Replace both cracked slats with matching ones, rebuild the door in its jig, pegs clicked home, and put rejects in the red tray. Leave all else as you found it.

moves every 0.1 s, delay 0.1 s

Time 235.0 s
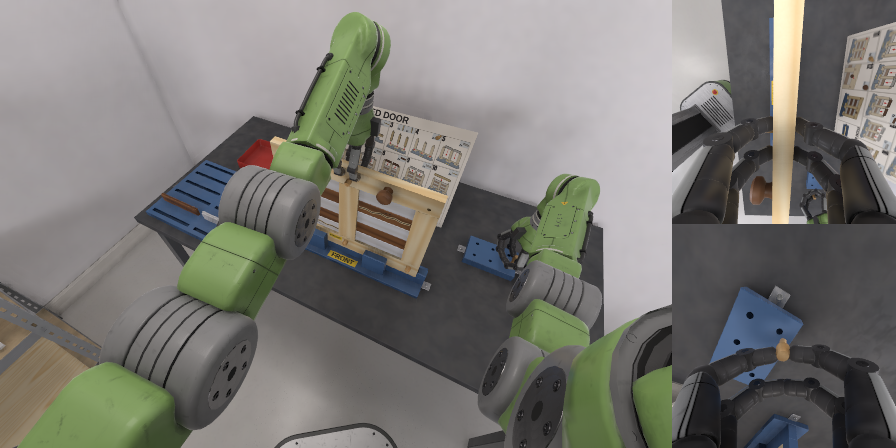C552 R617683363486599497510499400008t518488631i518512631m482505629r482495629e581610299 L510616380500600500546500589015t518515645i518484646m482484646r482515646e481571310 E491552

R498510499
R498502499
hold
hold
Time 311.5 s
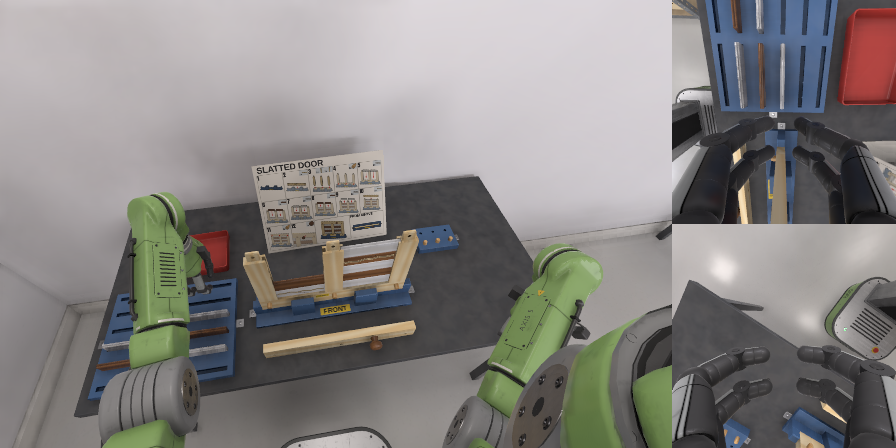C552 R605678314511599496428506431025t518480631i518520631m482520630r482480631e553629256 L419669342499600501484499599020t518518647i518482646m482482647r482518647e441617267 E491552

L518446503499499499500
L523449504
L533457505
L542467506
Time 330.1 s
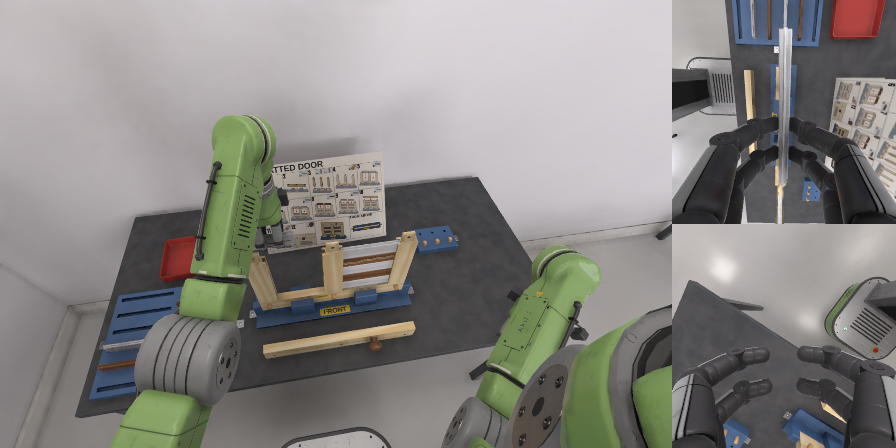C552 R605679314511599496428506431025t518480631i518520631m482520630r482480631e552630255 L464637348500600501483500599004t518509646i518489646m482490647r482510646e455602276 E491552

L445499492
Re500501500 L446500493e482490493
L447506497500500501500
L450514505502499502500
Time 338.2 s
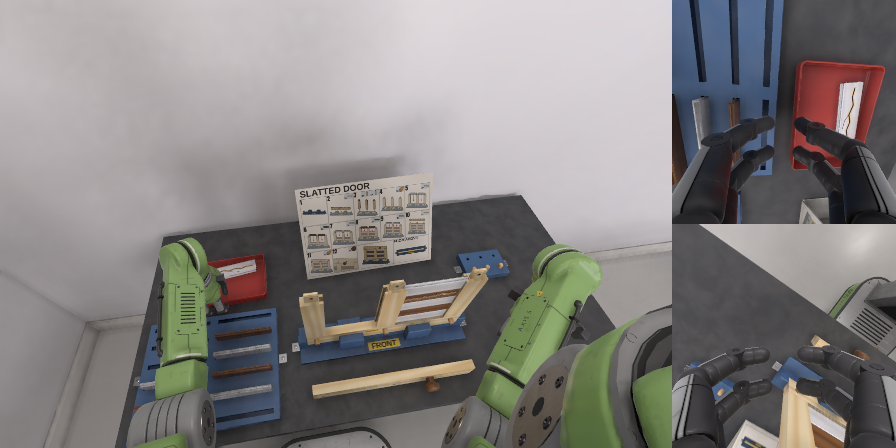C552 R605678314511599496428506431025t518480631i518520631m482520630r482480631e553631256 L420699340497599510480490597020t518518647i518482647m482482647r482518647e443634259 E491552

L495497477493503498500
L497499488
L499500495498501500500
L500500499
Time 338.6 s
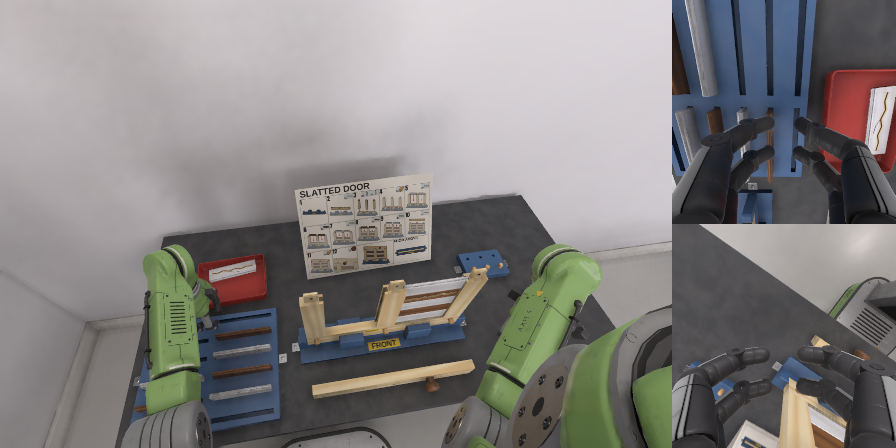C552 R605678314511599496428506431025t518480631i518520631m482520630r482480631e553631256 L418698329500600501485499599020t518518647i518482647m482482647r482518647e443633256 E491552

hold
hold
B494495500
B484485501
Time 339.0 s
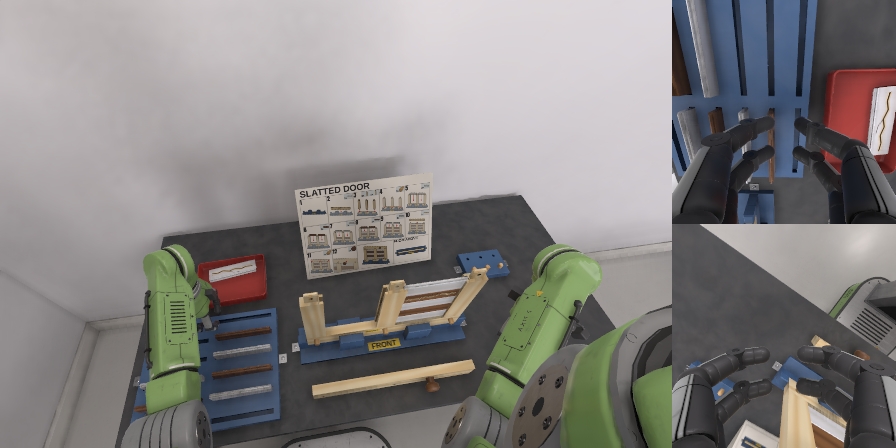C552 R605678314511599496428506431025t518480631i518520631m482520630r482480631e553631256 L418698329500600500486500599020t518518647i518482647m482482647r482518647e443633256 E491552

B472475501
B463467501
B457463501
B456461502
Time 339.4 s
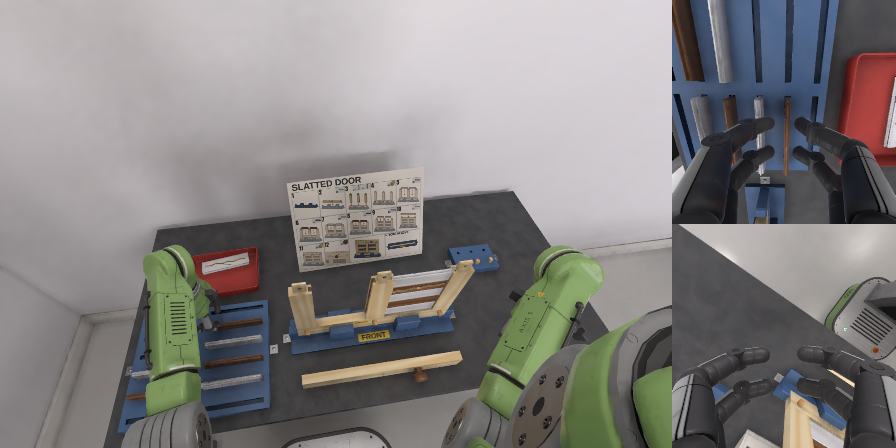C552 R607678312512599496428506431025t518480631i518520631m482520630r482480631e555631254 L420698328501600500486500599020t518518647i518482647m482482647r482518647e446633254 E491552

B459463502
B465469501
B474477500
B486488500
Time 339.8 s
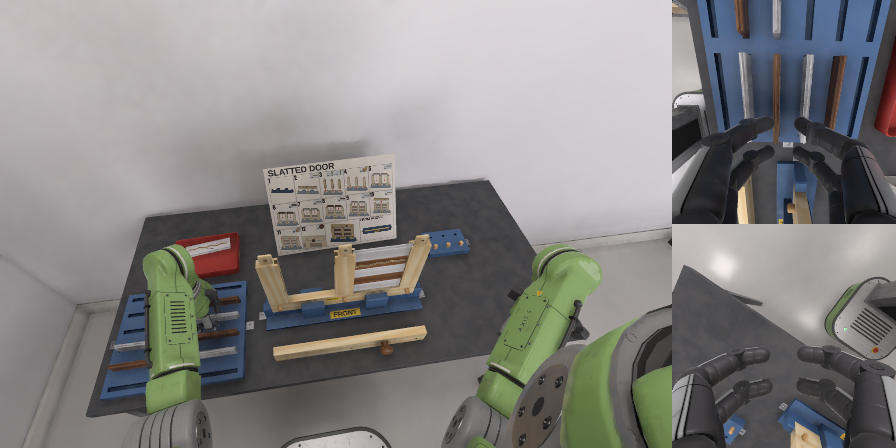C551 R604678315511599497428506431025t518480631i518520631m482520630r482480631e551631258 L417697330500600500486500599020t518518647i518482647m482482647r482518647e441633258 E491552

hold
hold
hold
hold
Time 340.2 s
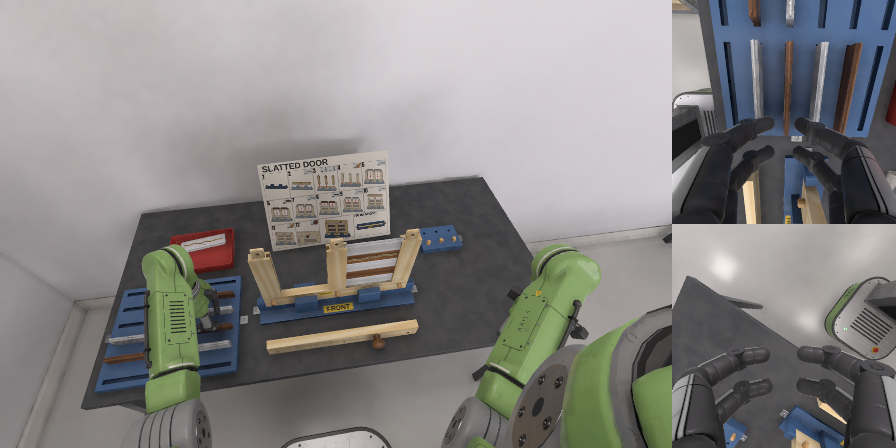C551 R605678314511599496428506431025t518480631i518520631m482520630r482480631e552631256 L418698329500600500486500599020t518518647i518482647m482482647r482518647e442633257 E491552

hold
hold
L501498498
hold
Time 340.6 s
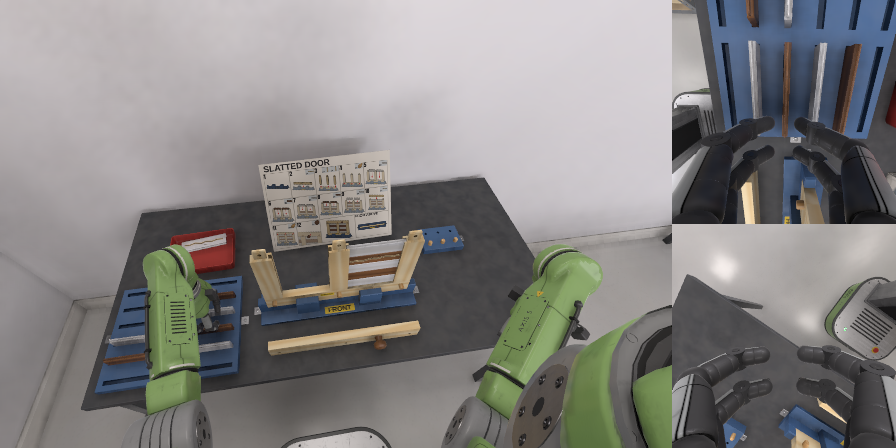C552 R605678314511599496428506431025t518480631i518520631m482520630r482480631e553631256 L418698329500600500486500599020t518518647i518482647m482482647r482518647e443633256 E491552

hold
L498504494
L499507485
L499512477
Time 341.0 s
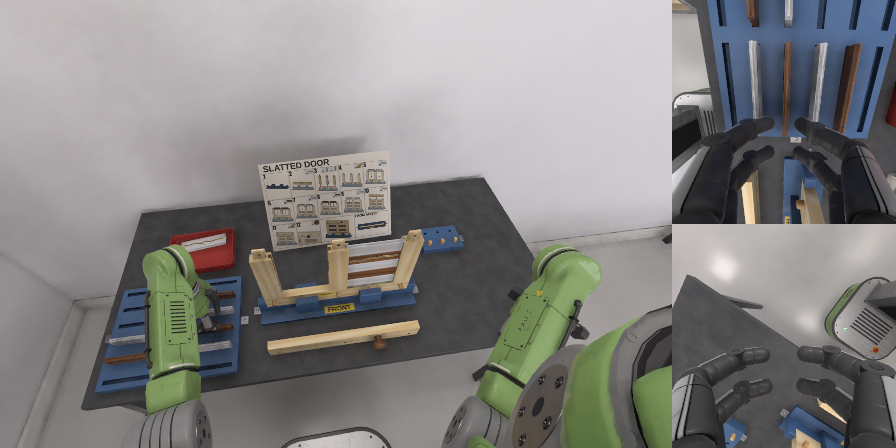C552 R605678314511599496428506431025t518480631i518520631m482520630r482480631e553631256 L418698328500600500486500599020t518518647i518482647m482482647r482518647e443634255 E491552

L499517473
L499525477
L499529486
L499528494
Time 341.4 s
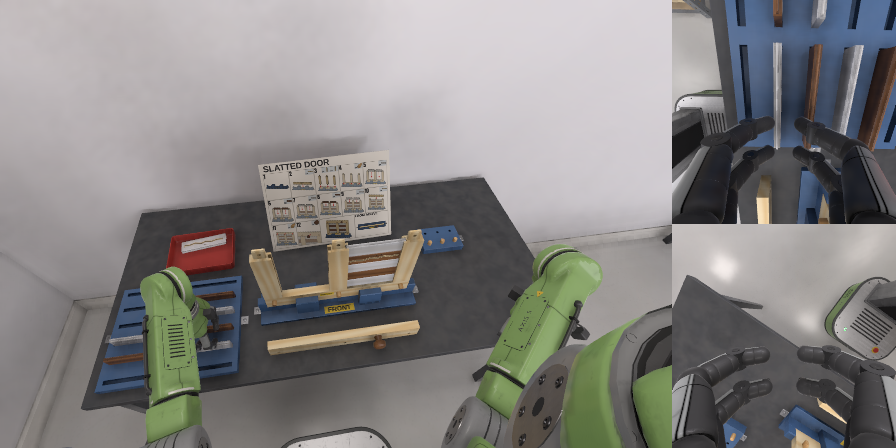C551 R605678314511599496428506431025t518480631i518520631m482520630r482480631e553631256 L418706319500600500486500599020t518518647i518482647m482482647r482518647e445636248 E491552

L499525498
L500520499
L500515499
L500507499
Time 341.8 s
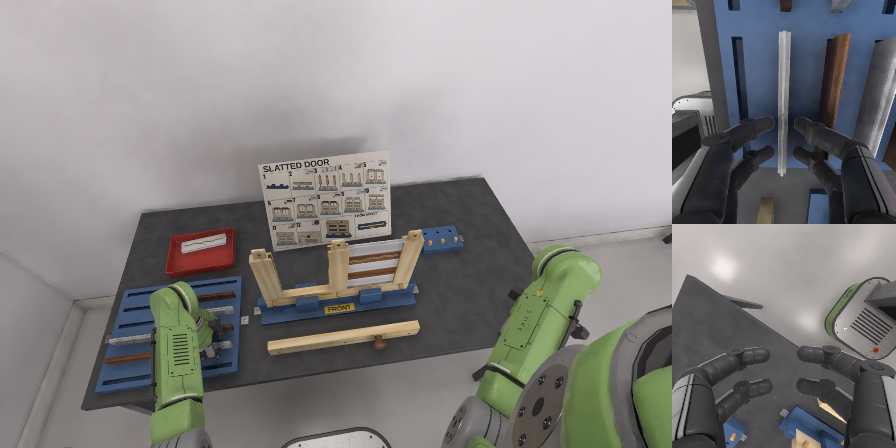C552 R605678314511599496428506431025t518480631i518520631m482520630r482480631e553631256 L417717317500600499486501599020t518518647i518482647m482482647r482518647e445638248 E491552

L500502498
hold
hold
hold
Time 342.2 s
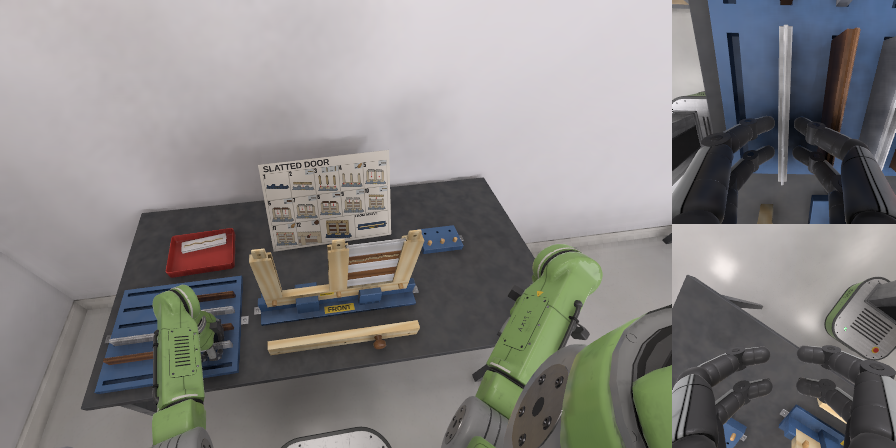C552 R605678314511599496428506431025t518480631i518520631m482520630r482480631e553631256 L417719318500600500486500599020t518518647i518482647m482482647r482518647e445639248 E491552

L498500499t500497500i500504500m500503500r500497500
Lt500495500i500506500m500506500r500495500
Lr500495500
Lt500495500i500506500m500506500r500494500
Lt500495500i500506500m500506500r500494500
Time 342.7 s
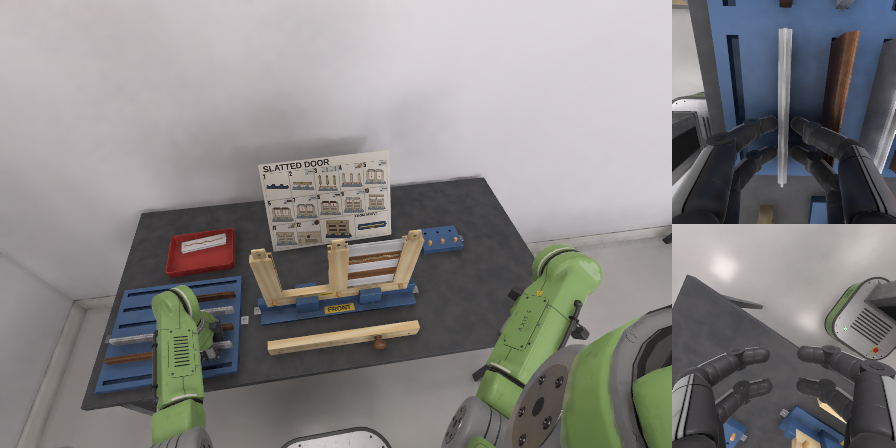C552 R605678314511599496428506431025t518480631i518520631m482520630r482480631e553631256 L417719317500600500486500599011t518514646i518487647m482486647r482514647e445639248 E491552

Lt500495500i500506500m500506500r500494500
Lt500497498i500506497m500506497r500495497
Lt500492495i500515492m500514492r500486493
Lt500486492i500523487m500522487r500479488
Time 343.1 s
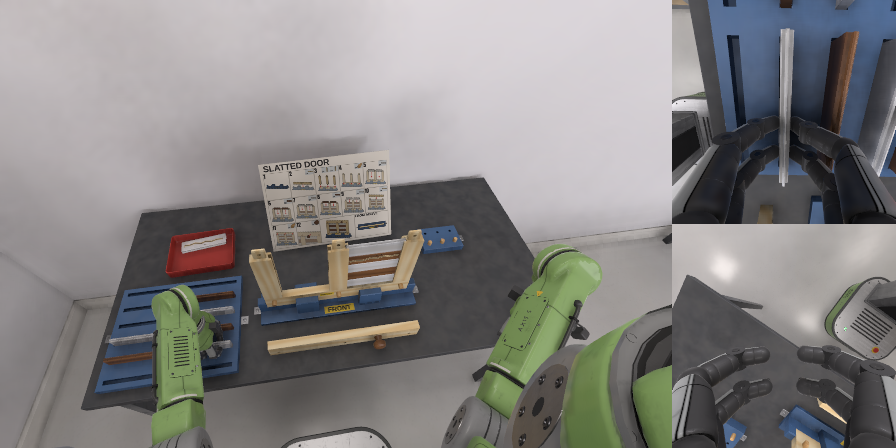C552 R605678314511599496428506431025t518480631i518520631m482520630r482480631e553631256 L417719317500600500486500599006t518511647i518489648m482489648r482511648e445639248 E491552

L500499500t500484493i500523488m500523488r500477488
Lt500485493m500522489
hold
L500497500
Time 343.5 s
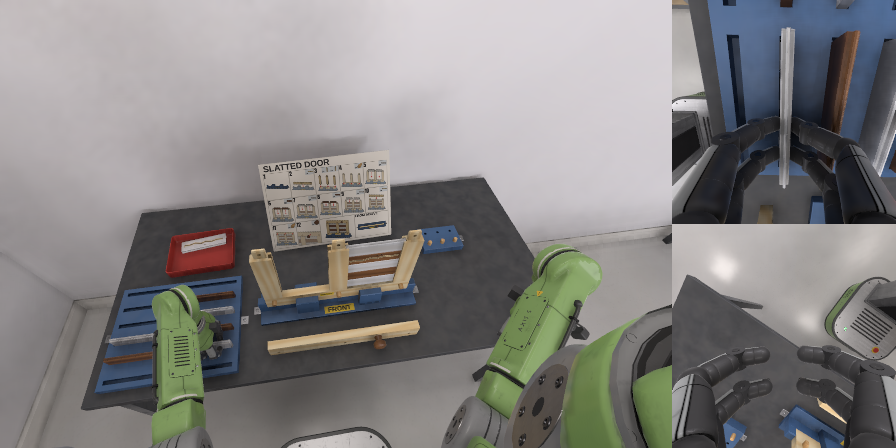C552 R605678314511599496428506431025t518480631i518520631m482520630r482480631e553631256 L417719317500600500486500599004t518511646i518490646m482490646r482511646e445639248 E491552

L500490500
L500481499
L500469499
L500460500
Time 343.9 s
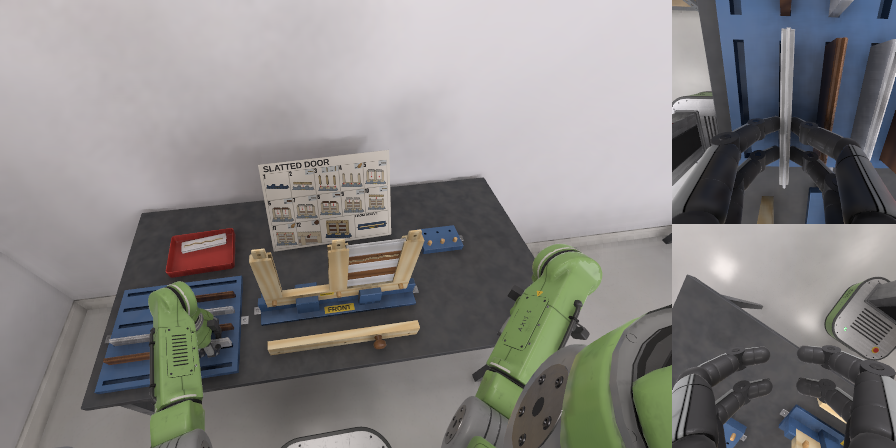C552 R605678314511599496428506431025t518480631i518520631m482520630r482480631e553631256 L417713317500600500486500599004t518511646i518490646m482490646r482511646e446638247 E491552

L502454505
L504451511
L506449517
L507449520
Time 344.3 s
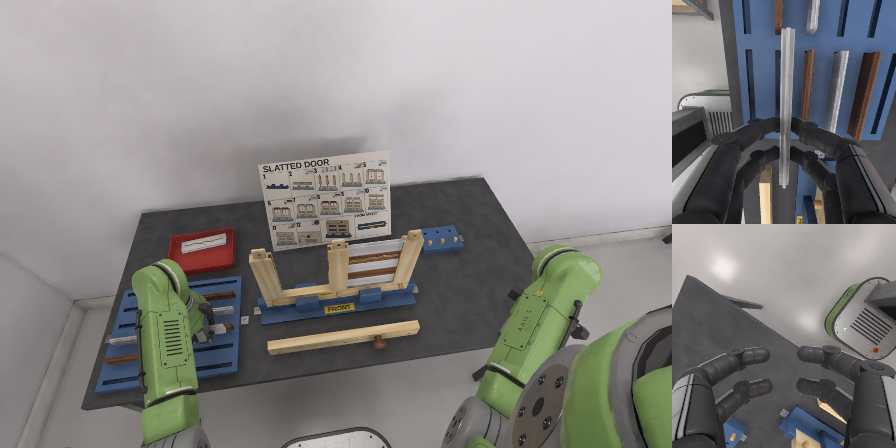C552 R605678314511599496428506431025t518480631i518520631m482520630r482480631e553631256 L418694321500600501486499599004t518511646i518490646m482490646r482511646e445635248 E491552

L507449521499499499500
L507449521
L507448521
L507448521
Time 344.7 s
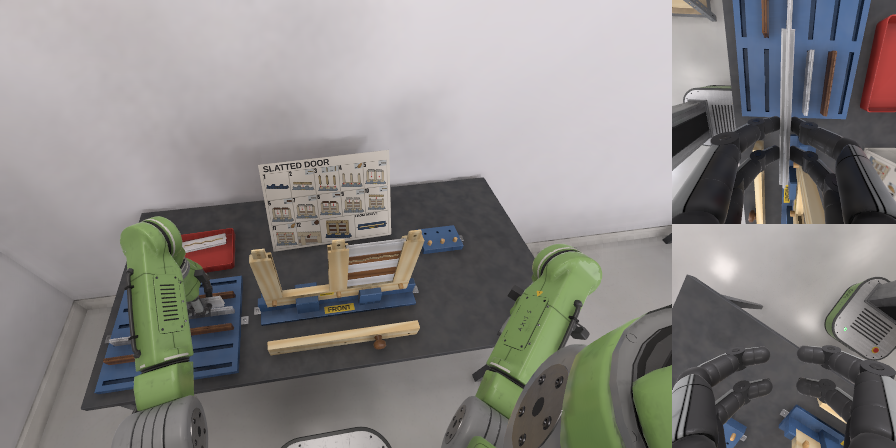C552 R605678314511599496428506431025t518480631i518520631m482520630r482480631e553631256 L421672330500600500485500599004t518511646i518490646m482490646r482511646e444627256 E491552

L507448521500500500500
L508449521
L513451521
L519454520
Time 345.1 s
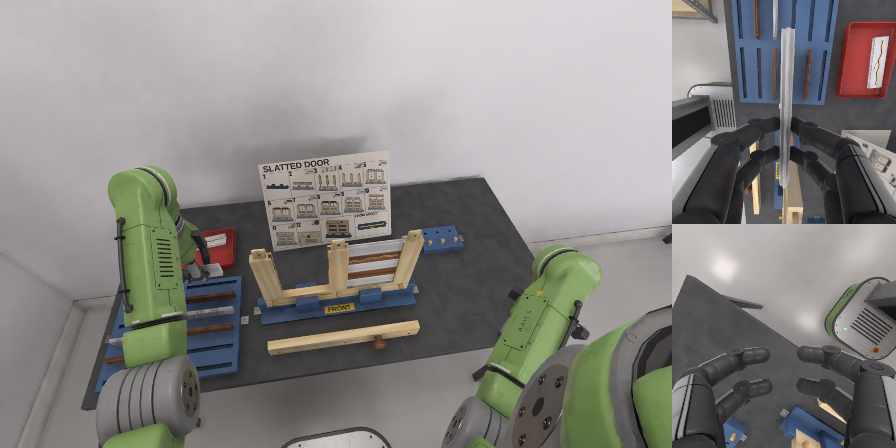C552 R605678314511599496428506431025t518480631i518520631m482520630r482480631e553631256 L424651339500600500485500599004t518511646i518490646m482490646r482511646e442614267 E491552

L531462518
L542473514
Re500501500 L550485510e517481507
L553493508
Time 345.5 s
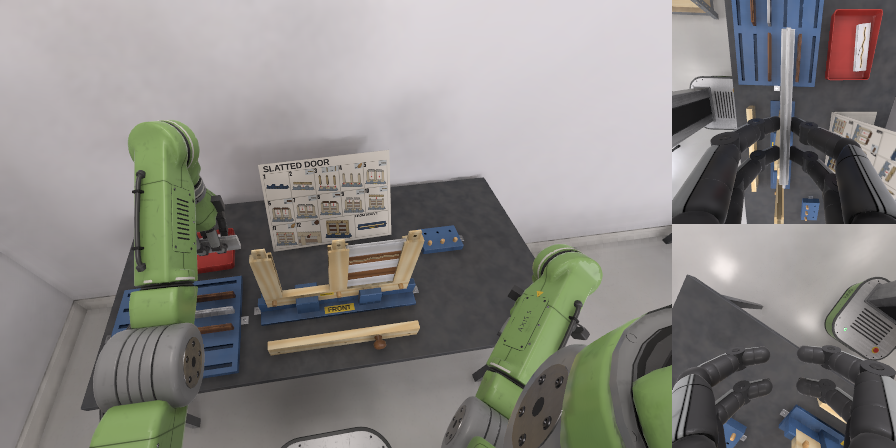C552 R605678314511599496428506431025t518480631i518520631m482520630r482480631e553631256 L439637347500600500485500599004t518511646i518490646m482490646r482511646e445602274 E491552

L555498506
L554500505
L554500505501500500500
L553500506
